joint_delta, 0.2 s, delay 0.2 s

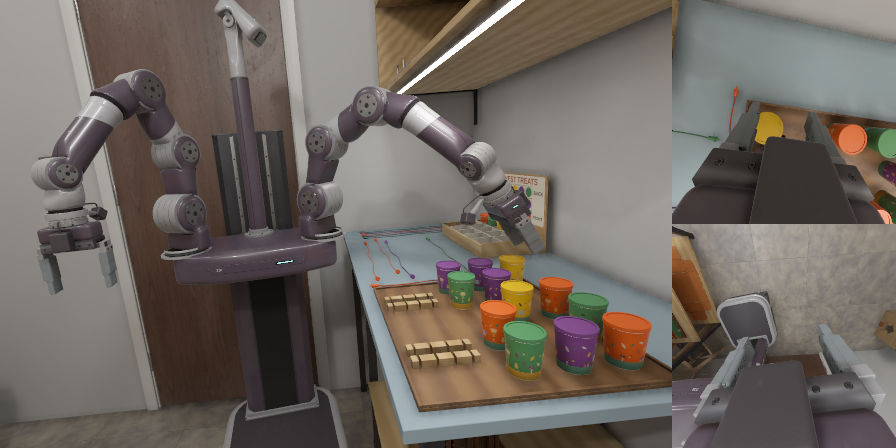R joints 35 -7 22 123 0 43 -35, 274 -340 129, 0 0 -100, 0 -100 0, 94. L joints 49 14 37 78 -34 28 60, 351 616 115, 8 50 -86, 99 -14 1, 65. Torso joints 603. Base. Camera 1031 80 347, -97 15 -20, 17 98 -8

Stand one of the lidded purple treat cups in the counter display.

L388547484448499523515500 B500500500
